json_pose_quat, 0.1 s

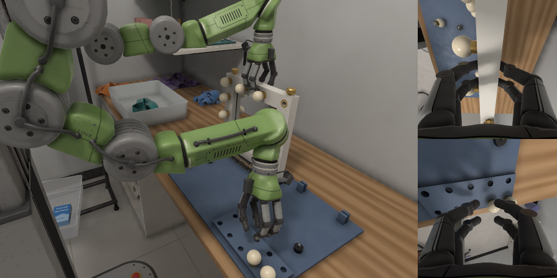R 384 -330 880, -20 -24 -95, -5 -97 25, 24, tips 18 -20 146, 18 20 147, -18 20 146, -18 -20 147. L 639 5 1105, 3 0 -100, 100 5 3, 26, tips 18 23 144, 18 -20 144, -18 -19 144, -18 23 145. Base. Camera 40 -646 1391, 46 74 -50, 86 -52 2
{"right": {"position": [0.384, -0.330, 0.880], "rotation": [0.123, 0.987, -0.035, -0.098], "gripper": 0.024, "thumb": [0.018, -0.020, 0.146], "index": [0.018, 0.020, 0.147], "middle": [-0.018, 0.020, 0.146], "ring": [-0.018, -0.020, 0.147]}, "left": {"position": [0.639, 0.005, 1.105], "rotation": [0.010, 0.689, 0.724, 0.009], "gripper": 0.026, "thumb": [0.018, 0.023, 0.144], "index": [0.018, -0.020, 0.144], "middle": [-0.018, -0.019, 0.144], "ring": [-0.018, 0.023, 0.145]}, "base": [0.000, 0.000, 0.000]}

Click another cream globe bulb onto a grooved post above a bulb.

{"right": {"position": [0.363, -0.354, 0.874], "rotation": [0.026, 0.990, -0.009, -0.140], "gripper": 0.025, "thumb": [0.018, -0.021, 0.146], "middle": [-0.018, 0.021, 0.146], "ring": [-0.018, -0.021, 0.147]}, "left": {"position": [0.638, 0.006, 1.090], "rotation": [0.000, 0.691, 0.723, 0.003], "gripper": 0.012, "thumb": [0.018, -0.017, 0.122], "index": [0.018, 0.030, 0.108], "middle": [-0.018, 0.030, 0.108], "ring": [-0.018, -0.029, 0.108]}}
